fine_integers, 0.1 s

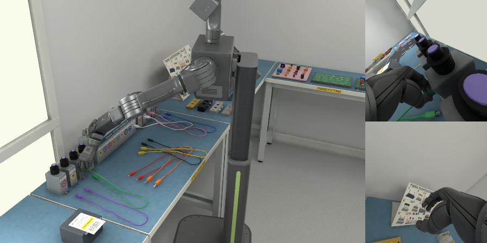R 180 -598 1162, 26 -17 -95, 59 -75 29, 30, tips 13 18 104, 20 61 105, 5 60 105, -8 34 56, -18 33 50. L 592 261 859, 8 -2 -100, -23 -97 0, 5, tips 10 -30 104, 19 -47 105, 5 -48 106, -9 -36 47, -18 -35 43. Base. Camera -102 1671 1896, 15 -87 -46, -99 -17 1
17967,-59831,116239,27120,9644,2733,2978,1296,1815,10441,1966,6062,10503,526,6043,10509,-808,3359,5559,-1755,3256,4967,59216,26065,85929,31116,-3577,1350,491,1024,-2964,10365,1913,-4675,10512,504,-4754,10589,-872,-3567,4682,-1847,-3541,4281,0,0,0

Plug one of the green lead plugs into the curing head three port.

18074,-59898,116182,27140,9652,2712,3004,1305,1794,10442,2002,6059,10501,524,6049,10505,-811,3361,5574,-1732,3258,4968,60078,25276,85976,31068,-3675,1413,0,2092,-7292,7189,1464,-2146,8956,328,-2269,8931,-880,-3579,4648,-1795,-3461,4363,8,15,-2
